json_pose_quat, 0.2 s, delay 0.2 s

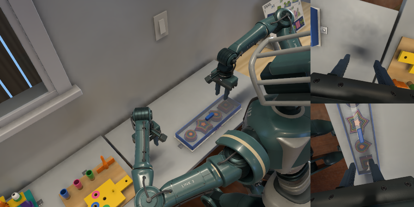R 322 -56 156, 0 1 -100, 100 0 0, 36. L 375 349 95, -1 0 -100, 1 100 0, 63. Base. Camera -140 649 963, 57 -40 -71, -66 -75 -10
{"right": {"position": [0.322, -0.056, 0.156], "rotation": [0.001, -0.707, -0.707, -0.003], "gripper": 0.036}, "left": {"position": [0.375, 0.349, 0.095], "rotation": [0.003, -0.006, -1.000, 0.001], "gripper": 0.063}, "base": [0.000, 0.000, 0.000]}

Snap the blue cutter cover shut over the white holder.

{"right": {"position": [0.321, -0.061, 0.159], "rotation": [0.000, -0.707, -0.707, 0.000]}}
